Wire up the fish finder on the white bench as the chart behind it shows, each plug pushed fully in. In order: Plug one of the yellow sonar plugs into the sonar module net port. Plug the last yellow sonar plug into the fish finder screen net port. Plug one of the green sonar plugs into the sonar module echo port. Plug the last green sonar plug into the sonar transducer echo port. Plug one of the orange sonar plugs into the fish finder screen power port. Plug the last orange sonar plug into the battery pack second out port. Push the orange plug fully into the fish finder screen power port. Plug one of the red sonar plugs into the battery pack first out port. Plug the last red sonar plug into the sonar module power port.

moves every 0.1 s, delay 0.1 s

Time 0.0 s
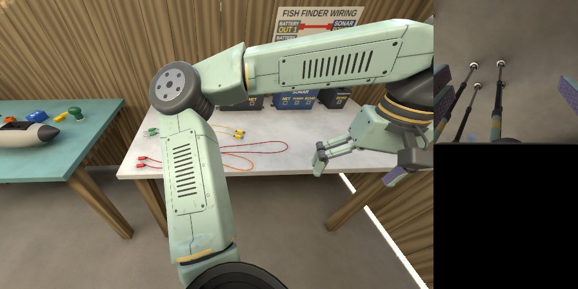C543 R566568303500600500596500472120e482534321 E516542

hold
B503500502
B512502508
B525503517
B538505525
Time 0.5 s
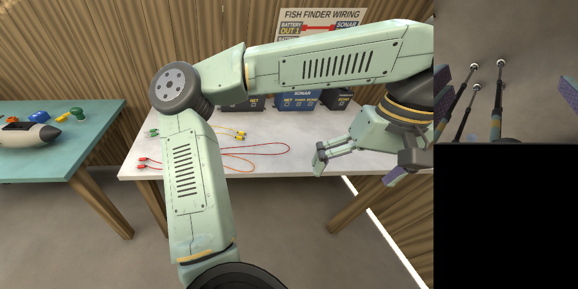C543 R566568303500600501596500472120e483534321 E516542

B550507533
B558509538
B564510542
B566511544
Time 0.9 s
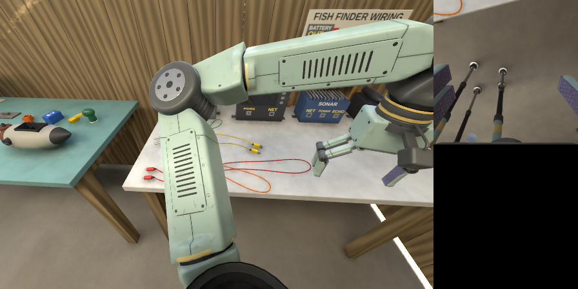C543 R566568303500600500596500472120e483534318 E516542

B567511545
B563510543
B558509539
B551508534
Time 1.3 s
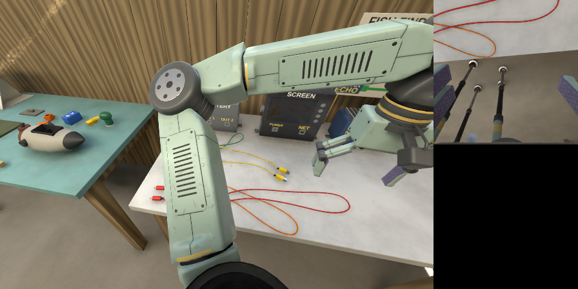C543 R566569303500600500596500472120e482534321 E516542

B542506528
B530504521
B518502513
hold
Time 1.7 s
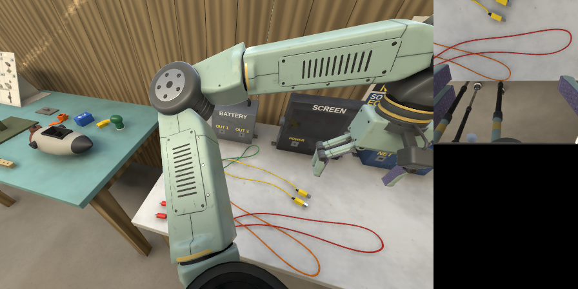C543 R566569303500600500596500472120e482534320 E516542

hold
hold
hold
hold
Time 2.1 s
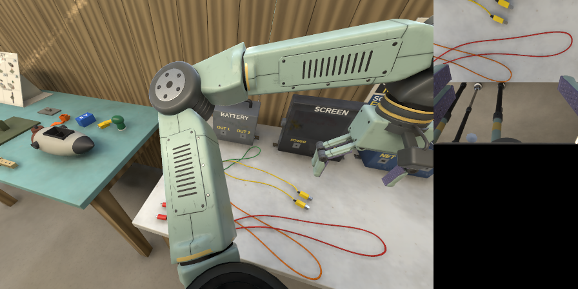C543 R567568303500600500596500472120e482534321 E516542

hold
hold
E495501
E473503
E442507
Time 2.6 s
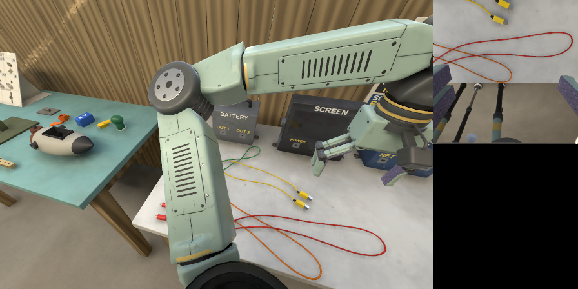C543 R565568305500600500597500474120e480534321 E515542

E410511
E393514
E395514
E418511
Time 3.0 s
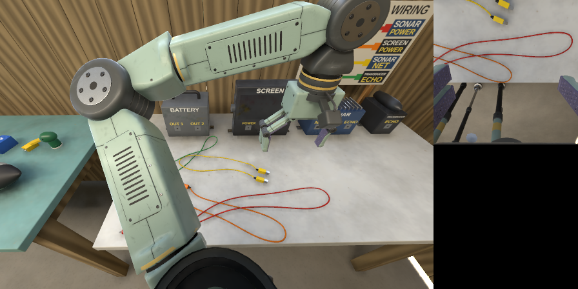C546 R530567325500600500599500513120e446532308 E493545

hold
hold
hold
hold
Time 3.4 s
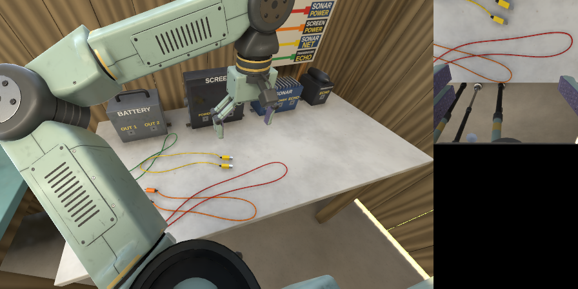C547 R514567330500600500596500529120e433532299 E483546

hold
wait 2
R498504502501495500460
R496510505501488501460
R493517508502478501460e495503497
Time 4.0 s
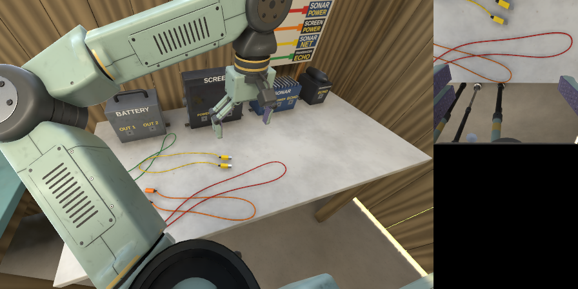C547 R513567330500600501595500532120e432532298 E483547

R491522510503468502460e494506498
R490525511504458503460e495507500
R491525510503453503460e498503500
R492523509502451503460e500507505
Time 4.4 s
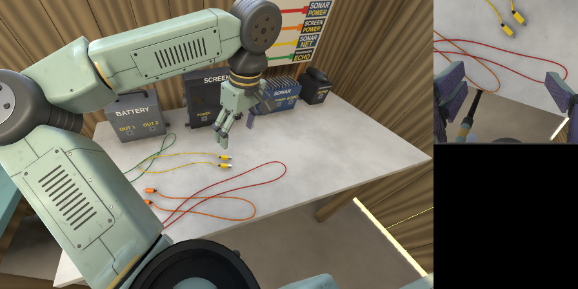C547 R509577334495600504566500575086e431534298 E483547

R493521507502450503460e502502504
R494520506501449503460e503506508
R495517505501449503500e504500505
R496516504500450503500e503504506
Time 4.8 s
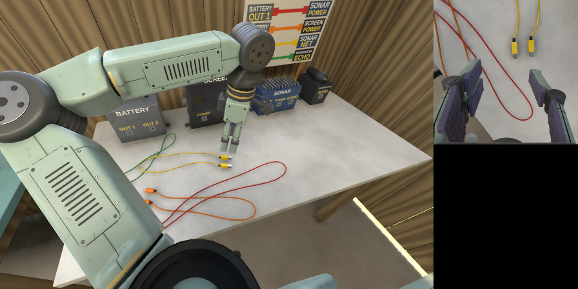C547 R507585337490599501510500600054e431535299 E483547

R496515504499449503500e502504505
R496515503499449502500e500505503
R497514503499450502500e497509503
R497514503499449501500e496506500
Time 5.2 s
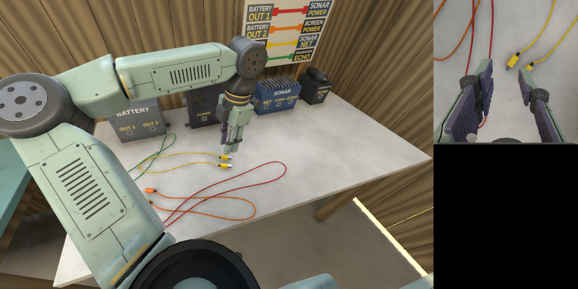C547 R505592339489599491435500576032e432538302 E483547

R497513503499449501500e494508499
R497512503499449501500e492509497
R498512503498449500500e491509495
R498512503498450500500e488513494
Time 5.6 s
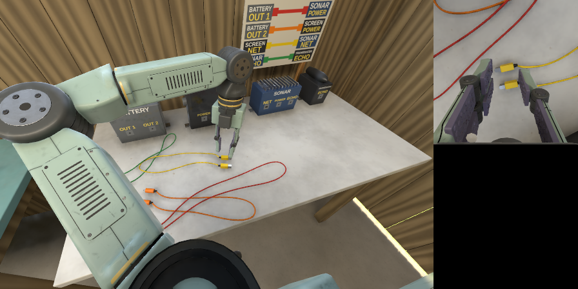C547 R504598340498599484401500514032e429541301 E483547

R498511503498450500500e488508490
R499511503499450500500e486510489
R499511503499450499500e485510487
R499511503499450499500e486503483
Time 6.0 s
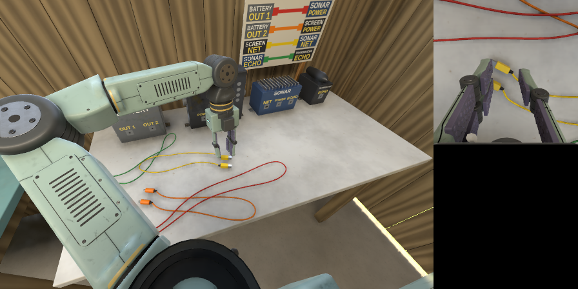C547 R503602341508598484412500452032e425544298 E483547

R498511502499450499500e488496480
R499510502499455499500e488505485
R499509502500461498500e489506487
R500507501500472499500e493501490
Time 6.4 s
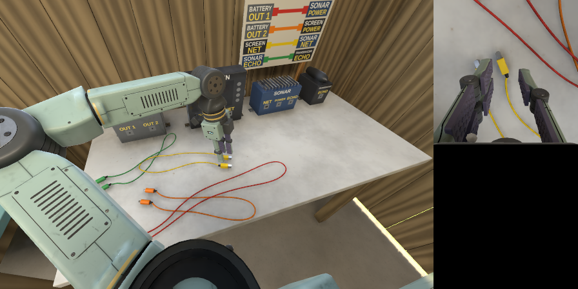C547 R502606342519598492463500407032e420545291 E483547

R500503500500482500500e498495493
R501501500500491500500
hold
hold
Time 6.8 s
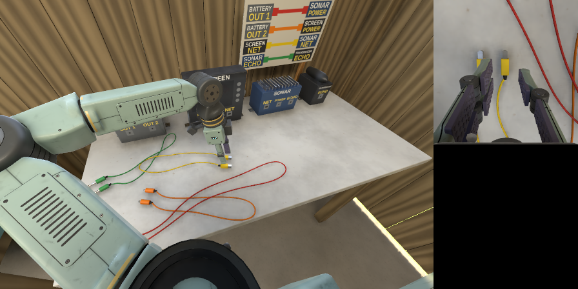C547 R503608343521598498492500400032e418545288 E483547

R498504500
R497510500
R495518500500499500500
R495523501
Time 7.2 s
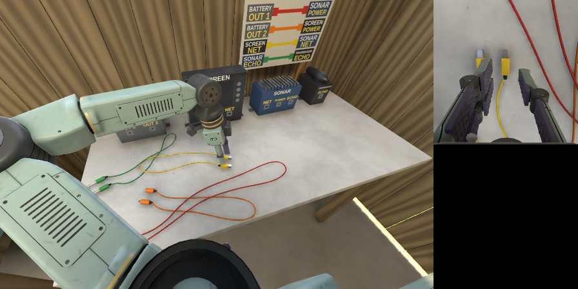C547 R502611343521598499492500400032e417546288 E483547

R496523501
R498519500
R499513500
R500508500
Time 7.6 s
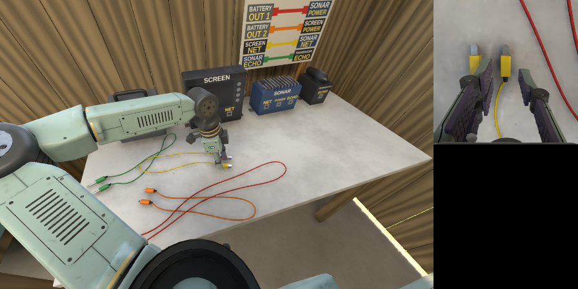C547 R500620343521598499493500400032e416550288 E483547

hold
hold
hold
R500500500500500500468
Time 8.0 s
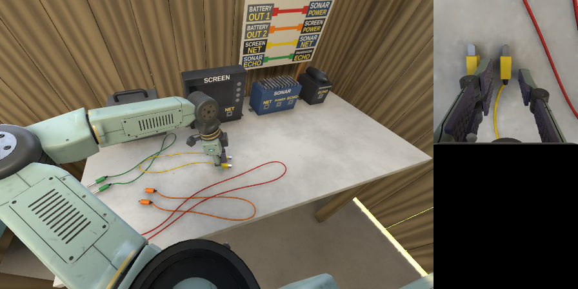C547 R500621343521598499493500400032e416550289 E483547

hold
hold
hold
hold
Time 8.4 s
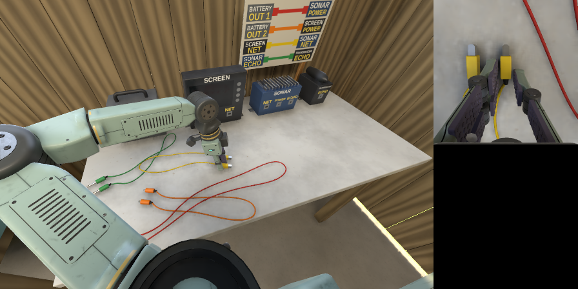C547 R500621343521598499493500400013e416550289 E483547

hold
hold
hold
R500495500
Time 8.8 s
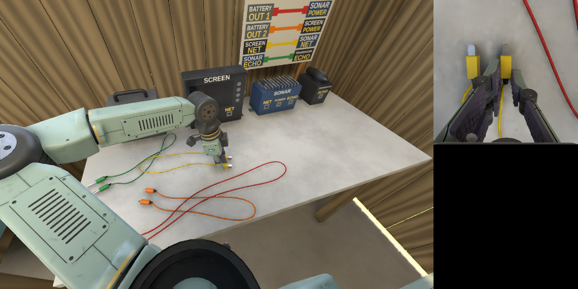C547 R500621343521598499493500400012e416550289 E483547

R500487500
R500481500
R500479500
R500483500
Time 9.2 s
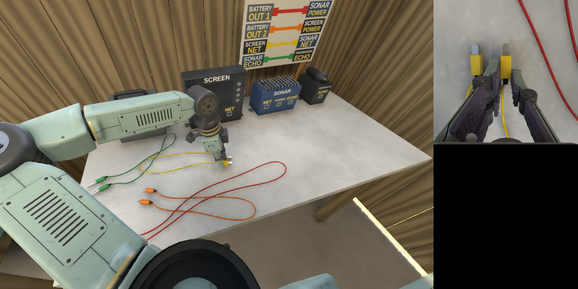C547 R500616343521598499493500400012e417548288 E483547

R500491500
hold
hold
hold
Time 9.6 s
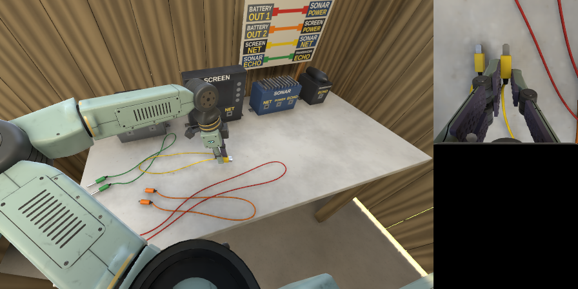C547 R500612343521598499493500400012e417546287 E483547

R502496500498498500500
R505492501495496500500
R513488503488491500500
R522487505480485499500
R534488508471478497500e530506544
